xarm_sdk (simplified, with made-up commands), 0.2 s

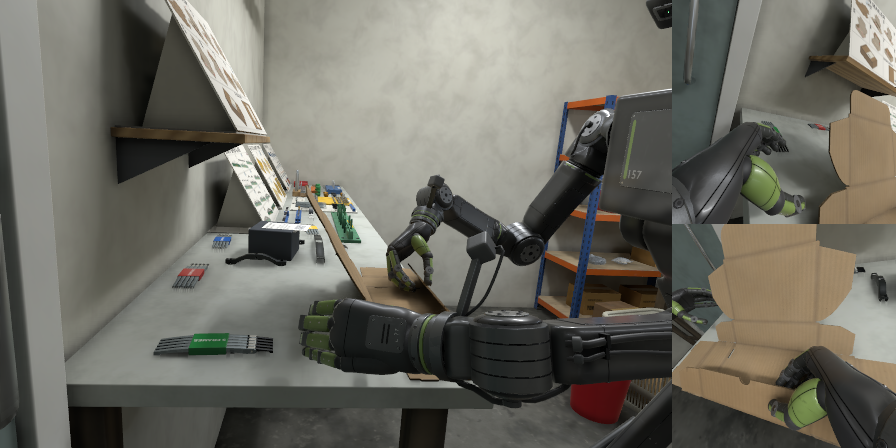R 504 -54 881, -19 69 -69, 97 3 -24, 18, tips 18 26 124, 21 59 125, 4 59 125, -12 52 120, -24 54 108. L 665 221 912, 13 -88 -46, -98 -4 -20, 76, tips 15 -1 124, 21 -92 125, 4 -93 125, -12 -93 121, -28 -94 107. Base. Camera 722 729 1144, -7 -98 -19, -100 6 5
right.set_servo_cartesian([504.2, -54.0, 880.8, -160.8, -42.8, 78.5])
right.set_gripper_position(162)
right.move_thumb(18.1, 25.7, 124.2)
right.move_index(20.8, 58.9, 125.0)
right.move_middle(4.1, 59.1, 124.6)
right.move_ring(-11.8, 52.2, 120.5)
right.move_little(-24.5, 54.1, 108.1)
left.set_servo_cartesian([665.1, 220.8, 912.4, -156.3, -59.7, -108.2])
left.set_gripper_position(675)
left.move_thumb(15.1, -1.3, 124.1)
left.move_index(20.7, -92.4, 125.4)
left.move_middle(3.7, -92.7, 125.3)
left.move_ring(-12.2, -92.9, 121.5)
left.move_little(-27.8, -94.1, 107.4)
base.move(0.0, 0.0, 0.0)

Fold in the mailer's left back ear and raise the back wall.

right.set_servo_cartesian([501.0, -52.4, 872.4, -159.9, -42.9, 78.3])
right.set_gripper_position(150)
right.move_thumb(15.2, 27.6, 123.8)
right.move_index(20.7, 58.2, 125.1)
right.move_middle(4.1, 58.7, 124.4)
right.move_ring(-12.4, 54.4, 121.1)
right.move_little(-27.5, 57.2, 109.2)
left.set_servo_cartesian([665.4, 220.7, 911.9, -156.5, -59.7, -108.1])
left.set_gripper_position(674)
left.move_thumb(15.1, -1.4, 124.2)
left.move_index(20.7, -92.6, 125.4)
left.move_middle(3.6, -93.3, 125.4)
left.move_ring(-12.2, -93.5, 121.4)
left.move_little(-27.8, -94.0, 107.4)
